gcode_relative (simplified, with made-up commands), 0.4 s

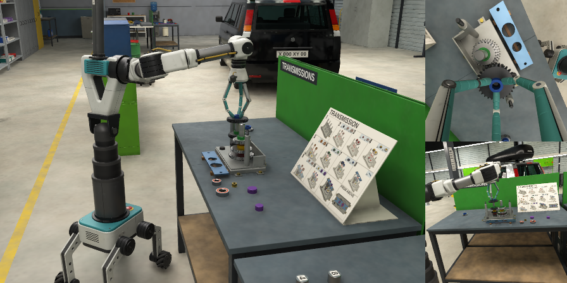R 53 -707 195, 0 0 -100, 35 94 0, 22, tips 0 -17 197, 14 10 198, -16 10 198. Base. Camera -1549 -1428 665, 84 44 -32, 46 -89 0

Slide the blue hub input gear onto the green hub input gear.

G91 G1 X-0.3 Y-0.3 Z-29.6 A0.1 B0.0 C0.5 S30.7
